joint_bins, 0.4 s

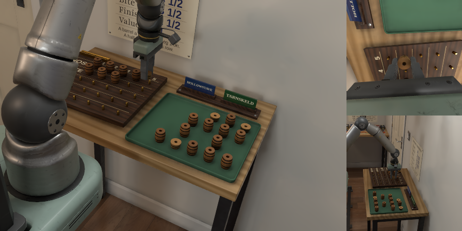R joints 1 30 5 108 -4 42 -86, 529 26 953, 0 0 -100, -100 -5 0, 29. Torso joints 558. Base. Camera -352 -443 1526, 75 31 -59, 44 -89 9

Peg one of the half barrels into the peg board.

106 133 130 125 125 126 153 0 128 128 128 128
